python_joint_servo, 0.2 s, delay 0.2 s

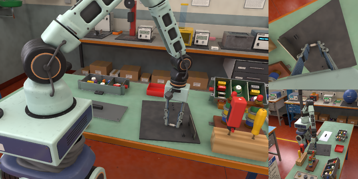R joints 46 45 -7 106 10 29 -54, 327 -374 34, 0 0 -100, 10 100 0, 37. Torso joints 445. Base. Camera -426 -371 555, 87 20 -45, 24 -97 3
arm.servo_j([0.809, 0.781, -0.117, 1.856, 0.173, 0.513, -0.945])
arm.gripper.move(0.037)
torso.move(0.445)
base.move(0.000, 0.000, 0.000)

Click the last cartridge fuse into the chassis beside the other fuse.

arm.servo_j([0.804, 0.760, -0.120, 1.863, 0.170, 0.525, -0.940])
arm.gripper.move(0.028)
